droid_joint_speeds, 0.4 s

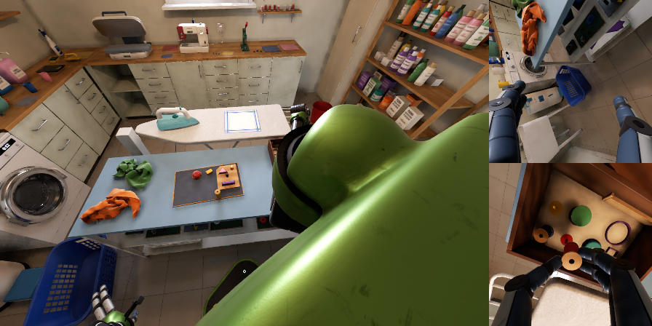R joints 64 45 50 -25 -65 -138, 346 -857 123, 0 2 -100, 20 98 2, 22, tips 0 -20 145, 12 20 146, -12 19 146. L joints 6 -30 142 0 -105 0, 368 250 142, 72 8 -69, -69 -7 -72, 126, tips 0 75 145, 12 -74 147, -12 -74 147. Torso joints 657. Base. Head -48 52. Camera 82 -59 855, 41 -46 -79, -74 -67 0

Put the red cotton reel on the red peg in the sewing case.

[0.01, 0.04, -0.18, -0.03, 0.13, 0.06, 0.94, 0.000, 0.000, 0.000, 0.000, 0.000, 0.000, 0.000, 0.000, 0.000, 0.00, 0.00, 0.00, 0.00, 0.00, 0.00, 0.00, 0.000, 0.000, 0.000, 0.000, 0.000, 0.000, 0.000, 0.000, 0.000, 0.000, 0.000, 0.000, 0.000, 0.00, 0.00]
